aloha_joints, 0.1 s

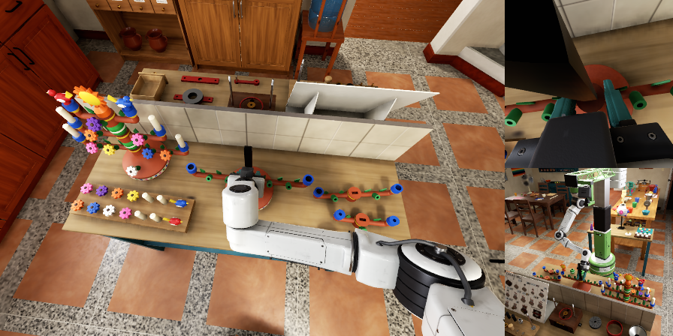R joints 17 48 -117 97 0 -75 95, 761 323 119, 63 16 -76, 25 -97 0, 43. Torso joints 599. Base. Head 20 63. Camera 502 217 720, 43 16 -89, 35 -94 0
[0.288, 0.830, -2.049, 1.693, 0.003, -1.302, 1.658, 0.46, 0.599, 0.000, 0.000, 0.000, 0.352, 1.100]

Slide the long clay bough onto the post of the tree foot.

[0.288, 0.829, -2.048, 1.691, 0.003, -1.301, 1.657, 0.62, 0.599, 0.000, 0.000, 0.000, 0.353, 1.099]
